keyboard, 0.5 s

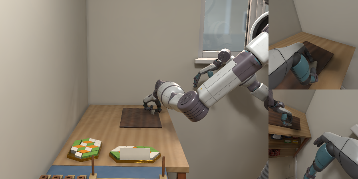R 502 380 2019, 0 100 0, -83 0 56, 119, tips 21 -14 152, 30 130 154, 6 130 155. L 136 541 1922, 20 93 32, 86 -1 -51, 14, tips 24 -33 133, 26 -80 135, 9 -54 93. Base. Camera 1384, 0 20 98, 100 -1 0

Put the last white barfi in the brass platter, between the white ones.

L> a1 r14 x14 thumb 1 -7 -3 index 1 6 -2 middle 0 1 -7
